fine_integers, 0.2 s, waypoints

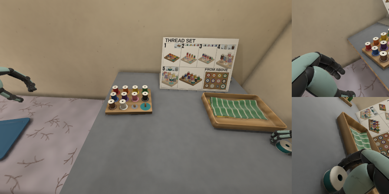R 405 -546 17, 0 0 -100, 76 65 0, 61, tips 12 3 105, 17 76 106, 3 76 105. L 477 366 232, 0 -33 -94, -100 -3 1, 36, tips 13 -15 104, 18 -64 105, 3 -64 105. Base. Head 0 28. Camera 222 -1 455, 73 0 -69, 0 -100 0
40452,-54598,1703,13058,28573,49,6073,1249,254,10458,1745,7588,10576,341,7588,10510,47718,36572,23170,20735,-20051,3417,3621,1284,-1481,10448,1816,-6358,10520,321,-6366,10527,0,0,0,-3,4888

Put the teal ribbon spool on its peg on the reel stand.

40610,-54595,1730,13323,28463,47,5186,1249,743,10458,1745,7294,10576,341,7098,10509,47713,36578,23172,20729,-20046,3435,3676,1296,-1551,10451,1812,-6362,10517,332,-6438,10542,6,-2,2,-3,4892
